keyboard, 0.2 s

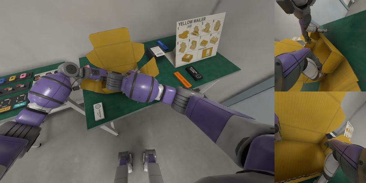R -44 478 354, 6 99 13, 47 -14 87, 96, tips 15 -37 105, 21 131 107, 4 130 108, -13 131 104. L -212 486 386, -1 91 42, -98 7 -16, 0, tips 14 -39 123, 21 -47 123, 4 -52 124, -13 -52 121. Base. Head -4 59. Camera 1316, 0 86 52, 100 0 0

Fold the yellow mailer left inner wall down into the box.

R> d1 f10 k1 e1 j3 L> thumb 1 0 0 index 0 -1 1 middle 0 1 0
